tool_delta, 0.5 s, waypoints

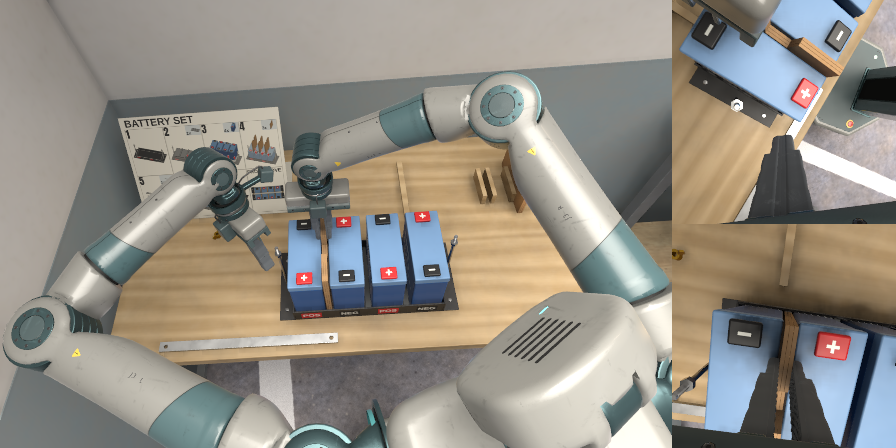R -81 886 559, 0 100 0, 100 0 4, 12. L -196 835 456, 20 97 -16, 65 -26 -71, 0. Base. Camera 1072, -5 84 55, 100 6 0

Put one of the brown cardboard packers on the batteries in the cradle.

R500500499500500500516 L500500500 B500500500
